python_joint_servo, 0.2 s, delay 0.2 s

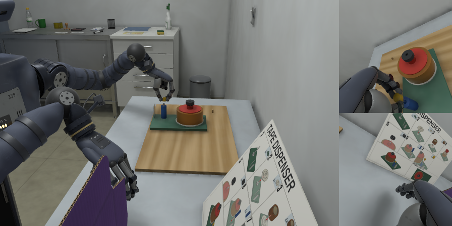R joints 78 27 -65 110 -131 102 -110, 539 -61 118, 0 0 -100, 100 0 0, 96, tips 15 -12 123, 21 106 124, 4 106 125, -13 107 122, -28 104 102. L joints -13 68 40 125 51 -105 54, 390 511 117, 0 0 -100, -71 -71 0, 10, tips 15 -36 123, 24 -60 125, 6 -60 124, -10 -42 56, -22 -42 51. Torso joints 554. Base. Camera 918 -534 556, -40 83 -40, 90 43 -1
right.servo_j([1.364, 0.468, -1.139, 1.928, -2.285, 1.776, -1.928])
right.gripper.move(0.096)
right.move_thumb(0.015, -0.012, 0.123)
right.move_index(0.021, 0.106, 0.124)
right.move_middle(0.004, 0.106, 0.125)
right.move_ring(-0.013, 0.107, 0.122)
right.move_little(-0.028, 0.104, 0.102)
left.servo_j([-0.228, 1.192, 0.706, 2.189, 0.889, -1.832, 0.946])
left.gripper.move(0.010)
left.move_thumb(0.015, -0.036, 0.123)
left.move_index(0.024, -0.060, 0.125)
left.move_middle(0.006, -0.060, 0.124)
left.move_ring(-0.010, -0.042, 0.056)
left.move_little(-0.022, -0.042, 0.051)
torso.move(0.554)
base.move(0.000, 0.000, 0.000)

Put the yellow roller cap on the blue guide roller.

left.servo_j([-0.235, 1.190, 0.708, 2.196, 0.887, -1.835, 0.950])
left.gripper.move(0.000)
left.move_thumb(0.017, -0.047, 0.119)
left.move_index(0.023, -0.054, 0.123)
left.move_middle(0.006, -0.056, 0.122)
left.move_ring(-0.011, -0.042, 0.056)
